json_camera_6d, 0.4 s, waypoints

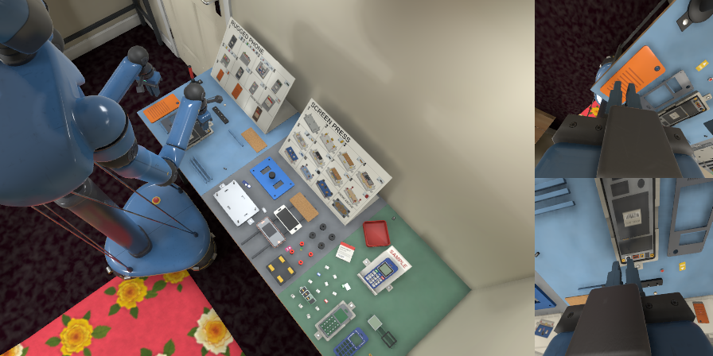R -270 -225 1559, 0 40 92, -61 -72 31, 12. L -493 -377 1601, 0 40 92, 96 27 -12, 12. Base. Camera 1407, 0 -40 -92
{"right": {"position": [-0.270, -0.225, 1.559], "rotation": [-0.790, 0.563, -0.245, -0.614, -0.725, 0.314], "gripper": 0.012}, "left": {"position": [-0.493, -0.377, 1.601], "rotation": [0.295, -0.875, 0.383, 0.955, 0.270, -0.120], "gripper": 0.012}, "base": [0.000, 0.000, 0.000]}

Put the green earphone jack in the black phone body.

{"right": {"position": [-0.228, -0.182, 1.521], "rotation": [-0.901, 0.398, -0.174, -0.434, -0.824, 0.363], "gripper": 0.015}, "left": {"position": [-0.493, -0.376, 1.600], "rotation": [0.295, -0.875, 0.383, 0.955, 0.270, -0.119], "gripper": 0.012}, "base": [0.000, 0.000, 0.000]}
